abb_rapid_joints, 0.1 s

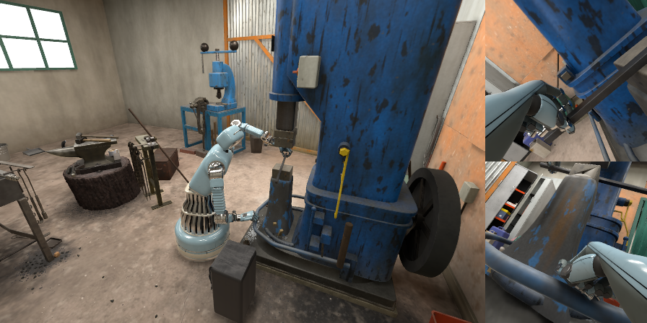R joints 37 19 -79 72 92 76 -44, 478 39 279, 59 26 -76, 79 0 62, 0, tips 43 102 99, 17 69 61, 5 63 68, -10 58 62, -22 57 57. L joints 51 124 -22 114 85 -23 34, 694 330 747, 16 4 -99, -97 20 -15, 11, tips 16 -74 127, 26 -101 127, 7 -102 127, -10 -62 59, -22 -62 51. Torso joints 17. Camera 502 -1490 1481, -9 91 -40, 99 10 0
T_ROB_R: MoveAbsJ [37.2,19.5,-79.1,72.2,91.9,76.3,-44.4], vmax, fine, tool0;
T_ROB_R: g_MoveTo 0.0;
T_ROB_R: Set_thumb [42.7,102.3,98.6];
T_ROB_R: Set_index [16.9,69.2,60.8];
T_ROB_R: Set_middle [5.1,62.8,68.1];
T_ROB_R: Set_ring [-9.6,58.0,62.2];
T_ROB_R: Set_little [-21.6,57.2,57.0];
T_ROB_L: MoveAbsJ [51.0,124.0,-22.2,113.6,84.7,-23.4,34.0], vmax, fine, tool0;
T_ROB_L: g_MoveTo 10.7;
T_ROB_L: Set_thumb [15.9,-74.1,127.2];
T_ROB_L: Set_index [26.3,-101.1,127.5];
T_ROB_L: Set_middle [7.0,-101.5,127.1];
T_ROB_L: Set_ring [-9.7,-62.4,59.0];
T_ROB_L: Set_little [-21.9,-62.5,51.1];
Set_torso [17.0];

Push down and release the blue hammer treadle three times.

T_ROB_R: MoveAbsJ [37.7,17.3,-79.3,65.9,91.3,76.1,-40.3], vmax, fine, tool0;
T_ROB_R: Set_thumb [42.6,102.6,98.1];
T_ROB_R: Set_index [16.8,68.2,61.0];
T_ROB_R: Set_middle [5.8,62.4,68.6];
T_ROB_R: Set_ring [-9.9,58.1,62.1];
T_ROB_R: Set_little [-21.7,57.4,57.2];
T_ROB_L: MoveAbsJ [51.1,124.0,-22.1,113.5,85.1,-23.5,33.6], vmax, fine, tool0;
T_ROB_L: g_MoveTo 0.0;
T_ROB_L: Set_thumb [17.1,-86.5,122.8];
T_ROB_L: Set_index [24.7,-94.1,126.1];
T_ROB_L: Set_middle [6.5,-94.7,124.4];
T_ROB_L: Set_ring [-9.7,-64.3,58.2];
T_ROB_L: Set_little [-21.3,-62.4,50.5];
